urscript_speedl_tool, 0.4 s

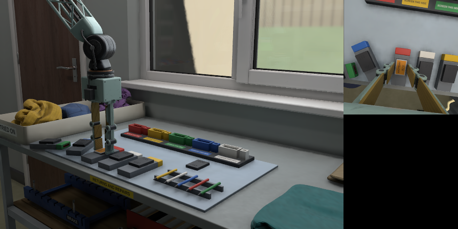R -240 386 1233, 0 100 0, 76 0 -65, 50. Base. Camera 439, 0 22 98, 100 0 0

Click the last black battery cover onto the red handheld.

speedl(in_tool([0.063, 0.016, -0.056, 0.00, 0.00, 0.00]), a=5)
rq_move(169)
set_base([0.000, 0.000, 0.000])
